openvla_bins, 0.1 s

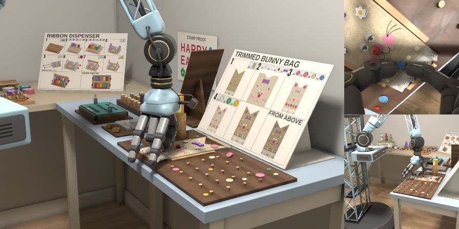R -26 96 1243, 1 97 24, -43 23 -87, 14, tips 0 -20 158, 30 120 161, 0 16 160, -30 117 163. Base. Camera 426, 0 -97 -26

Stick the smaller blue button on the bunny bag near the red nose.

125 129 122 123 127 130 31 128 128 128 128 129 127 128 128 128 128 129 127 128 128 128
